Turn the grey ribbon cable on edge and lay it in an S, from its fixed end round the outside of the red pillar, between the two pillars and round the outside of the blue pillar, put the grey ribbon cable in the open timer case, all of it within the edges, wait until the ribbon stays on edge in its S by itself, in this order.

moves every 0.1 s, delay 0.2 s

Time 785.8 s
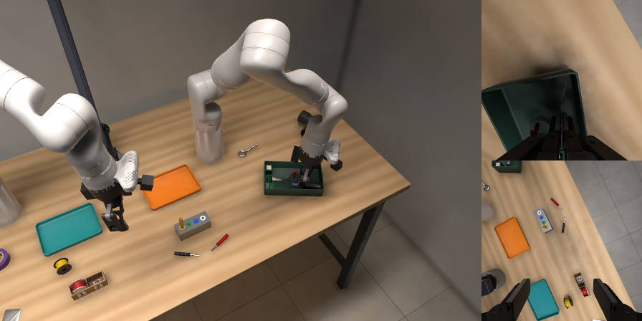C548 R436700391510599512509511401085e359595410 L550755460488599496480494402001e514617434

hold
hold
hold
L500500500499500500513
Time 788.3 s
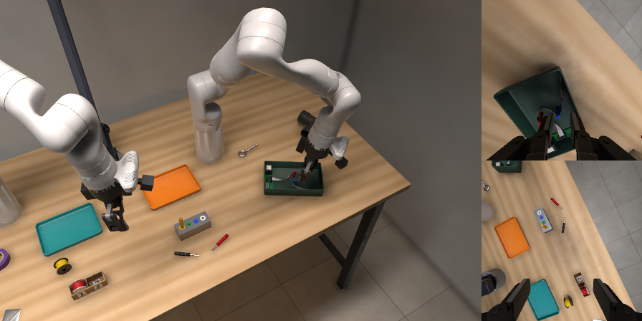C548 R436700391510599512509511401085e359595410 L550744459482598497463491408033e511612438

L500464500501500501517
L500473500
L500484500
L500493500
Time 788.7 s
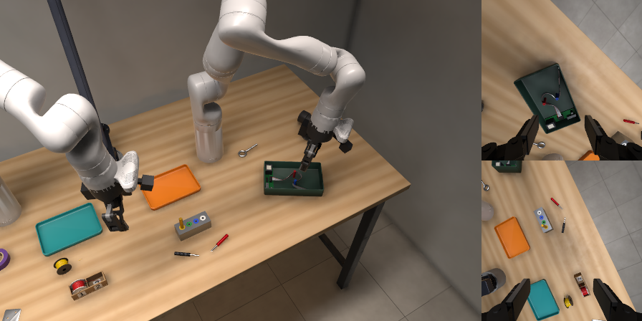C548 R436700391510599512509511401085e359595410 L550727459482598497463491408071e501605444

hold
L499500500
hold
hold
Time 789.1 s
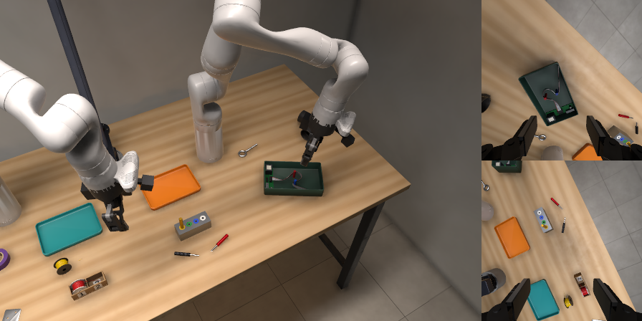C548 R436700391510599512509511401085e359595410 L550722459481598498463491408070e500603446

hold
hold
hold
hold
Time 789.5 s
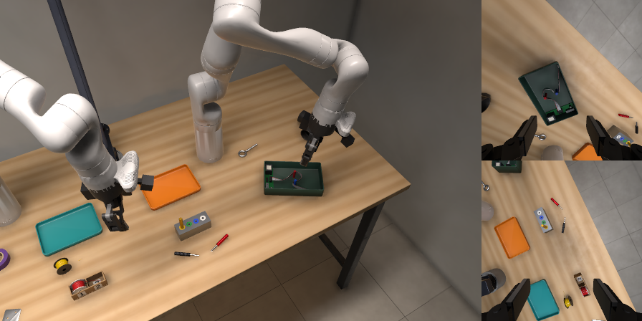C548 R436700391510599512509511401085e359595410 L550722459481598498463491408070e500603446

hold
hold
hold
hold
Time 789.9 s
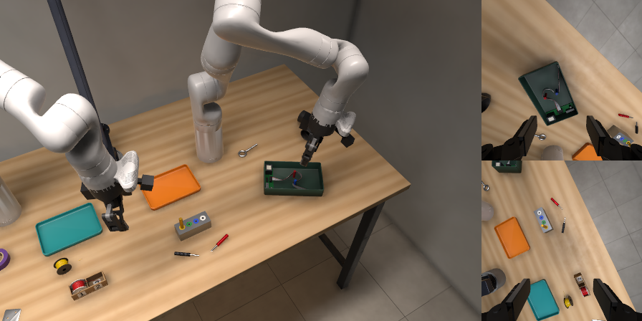C548 R436700391510599512509511401085e359595410 L550722459481598498463491408070e500603446

hold
hold
hold
hold
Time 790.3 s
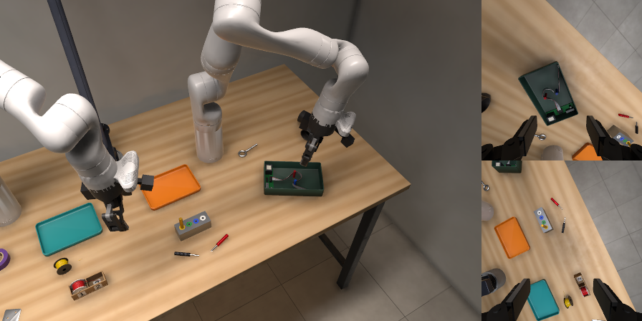C548 R436700391510599512509511401085e359595410 L550722459481598498463491408070e500603446

hold
hold
hold
hold
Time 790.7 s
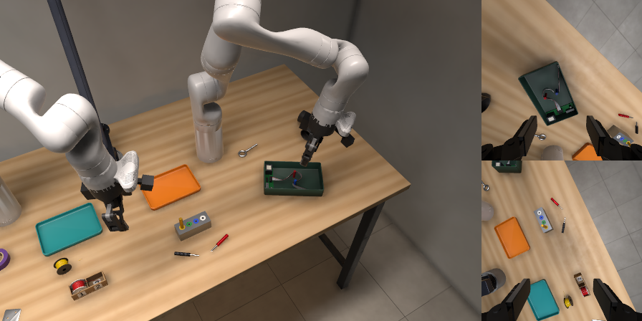C548 R436700391510599512509511401085e359595410 L550722459481598498463491408070e500603446

hold
hold
hold
hold
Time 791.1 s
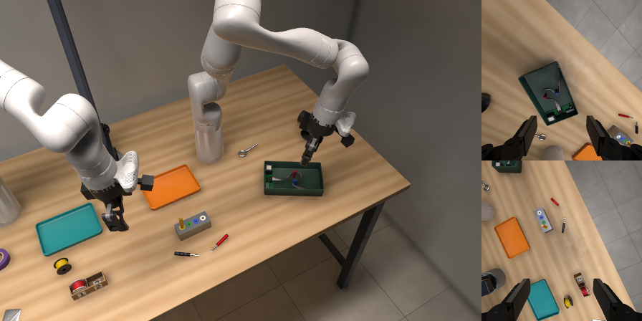C548 R436700391510599512509511401085e359595410 L550722459481598498463491408070e500603446

hold
hold
hold
hold
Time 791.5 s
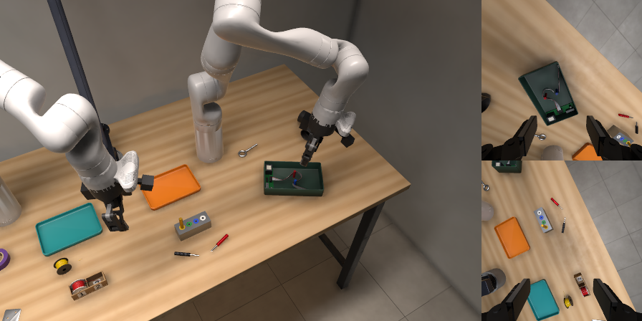C548 R436700391510599512509511401085e359595410 L550722459481598498463491408070e500603446

hold
hold
hold
hold
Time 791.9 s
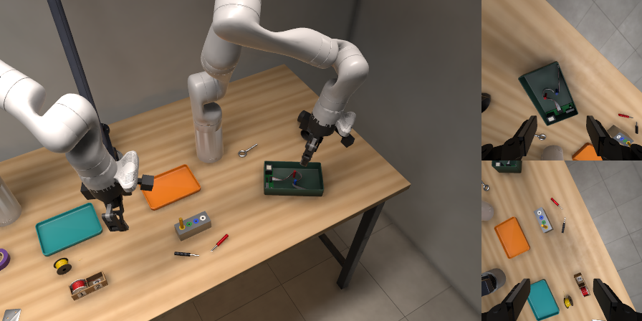C548 R436700391510599512509511401085e359595410 L550722459481598498463491408070e500603446

hold
hold
hold
hold
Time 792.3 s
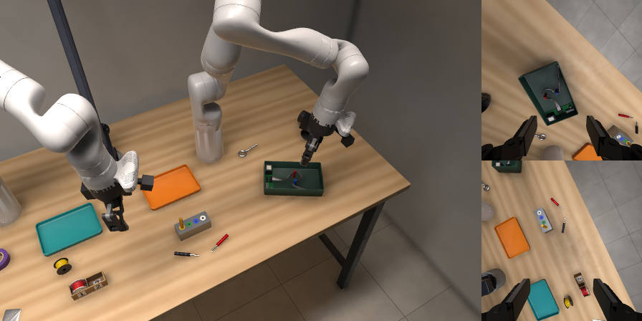C548 R436700391510599512509511401085e359595410 L550722459481598498463491408070e500603446

hold
hold
hold
hold
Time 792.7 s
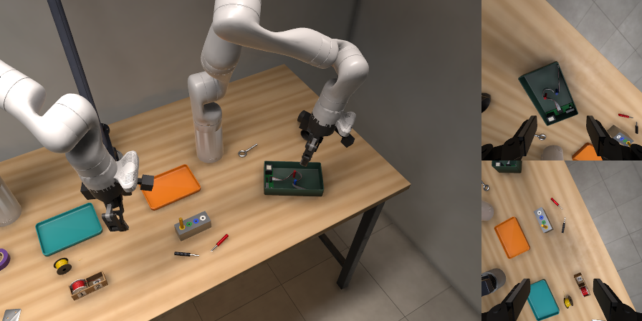C548 R436700391510599512509511401085e359595410 L550722459481598498463491408070e500603446

hold
hold
hold
hold
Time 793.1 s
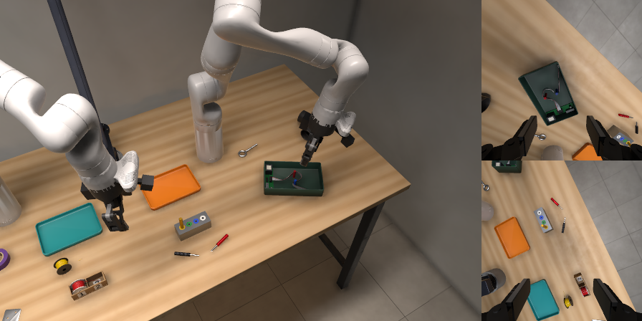C548 R436700391510599512509511401085e359595410 L550722459481598498463491408070e500603446

hold
hold
hold
hold
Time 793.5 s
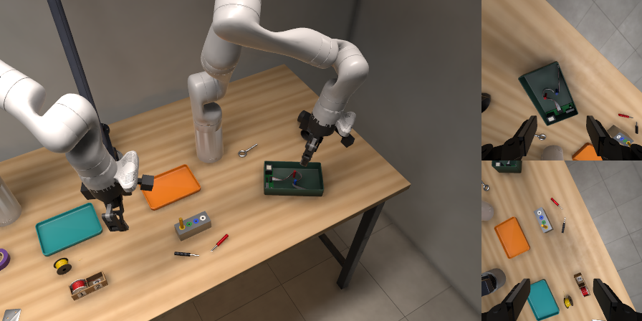C548 R436700391510599512509511401085e359595410 L550722459481598498463491408070e500603446

done
